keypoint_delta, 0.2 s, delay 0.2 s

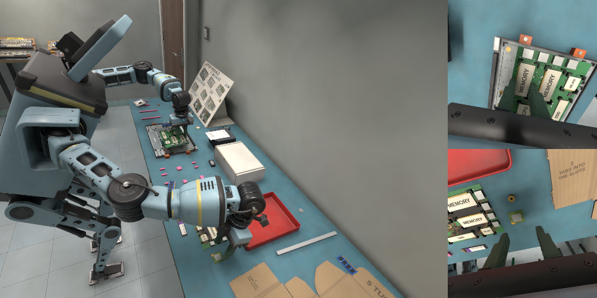R 54 643 383, -28 95 -13, 41 0 -91, 48. L -163 644 999, 0 100 0, -91 0 -43, 23. Base. Camera 713, 5 58 81, 100 -9 0

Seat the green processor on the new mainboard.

R495524504500500498501500499 L518514511519500510478500491 B500500500
